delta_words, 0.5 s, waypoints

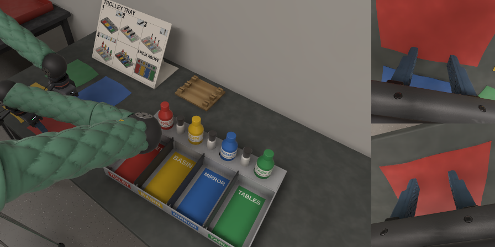R -568 867 753, 11 98 14, -80 1 60, 45. L -479 868 870, 0 100 -1, -80 0 60, 45. Base. Camera 922, 0 75 67, 100 0 0

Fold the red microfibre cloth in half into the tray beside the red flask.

R right 3 down 38 away 7 tipaway 0 L down 36 away 1 tipright 1 B500500500
